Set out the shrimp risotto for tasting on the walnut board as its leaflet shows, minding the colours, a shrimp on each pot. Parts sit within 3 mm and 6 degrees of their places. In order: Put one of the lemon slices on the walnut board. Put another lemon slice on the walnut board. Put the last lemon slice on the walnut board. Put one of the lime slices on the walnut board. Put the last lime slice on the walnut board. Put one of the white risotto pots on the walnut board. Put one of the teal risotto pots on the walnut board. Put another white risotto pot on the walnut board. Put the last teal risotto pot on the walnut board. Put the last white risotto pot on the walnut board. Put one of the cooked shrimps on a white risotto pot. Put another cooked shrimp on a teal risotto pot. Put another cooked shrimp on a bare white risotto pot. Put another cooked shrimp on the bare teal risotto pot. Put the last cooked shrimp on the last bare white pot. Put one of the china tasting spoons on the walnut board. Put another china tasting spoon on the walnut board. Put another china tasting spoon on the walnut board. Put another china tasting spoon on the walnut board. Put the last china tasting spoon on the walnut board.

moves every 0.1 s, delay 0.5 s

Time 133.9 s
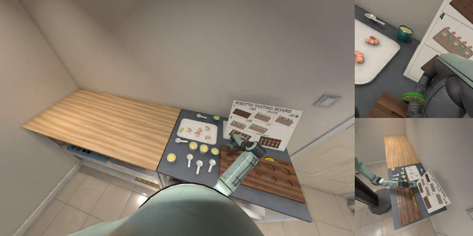C547 R595689359485598510529494596000t523544627i525565630m508554576r486551567e536658269

R498503493t501503499
R499503497
R499503500
hold
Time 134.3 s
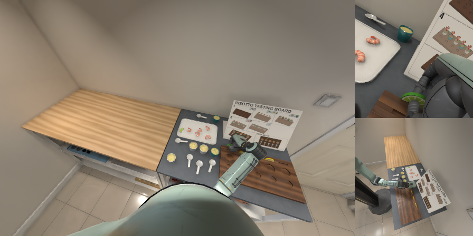C547 R595689357485598511529494596000t522544628i525566631m508553580r486550571e536658268

hold
R500500499
hold
R500500500t501502499i500498499
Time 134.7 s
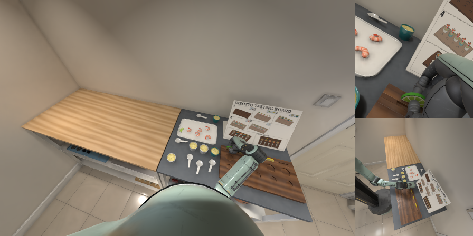C547 R594690354485598511529493596000t522544628i525565631m508553580r486550571e534660266

Rt500501500i500499500
Rt500499500i500501500
hold
Rt500499500i500501500
Rt500499500i500501500
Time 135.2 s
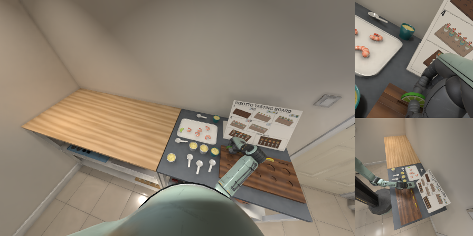C547 R594690354485598511529494596000t523544628i525565631m508553580r486550571e534660266

Rt500497500i500503500
hold
Ri499504500m500500502r500499502
Rt500500501m500500505r500499505
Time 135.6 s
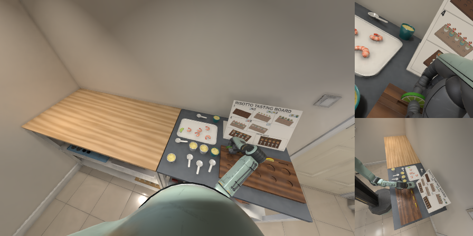C547 R594690354485598511529494596000t522543628i525566631m508553580r486550571e534660266

R500499500t500501500i499502499m500500507r500499506
R501495500m500500506r500499505
R502492500t500501500m500500503r500499503
R501494500m500500502
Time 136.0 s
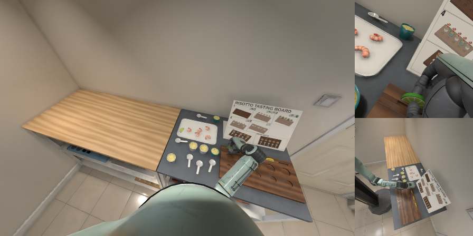C547 R594690354485598511529494596001t522541628i525569631m508553580r486550571e534660266

Rr500500501
R500500500r500500501
hold
Rt500501500i500499500
